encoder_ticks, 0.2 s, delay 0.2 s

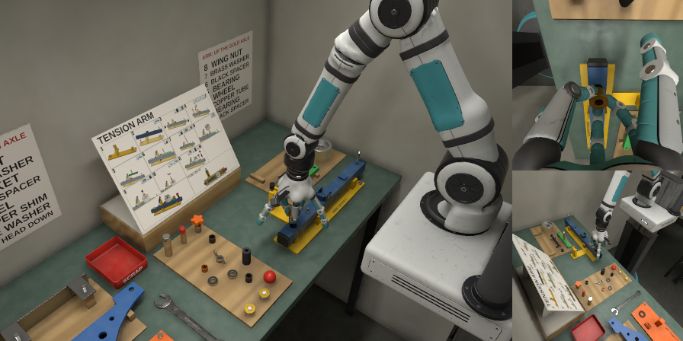R joints -5 29 131 1 20 57, 442 35 107, 0 1 -100, 59 -80 0, 16, tips 0 -13 146, 93 -31 144, 10 14 147, -10 14 146, -89 -29 145. Torso joints 834. Base. Camera -17 802 953, 49 -62 -61, -78 -63 2
1993,2377,3537,2061,2274,2700,16,0,-13,146,93,-31,144,10,14,147,-10,14,146,-89,-29,145,834,0,0,2048

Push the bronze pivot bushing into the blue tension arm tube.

2003,2383,3535,2051,2269,2699,1,0,6,134,93,-31,144,-1,-2,135,0,-3,135,-89,-29,145,834,0,0,2048
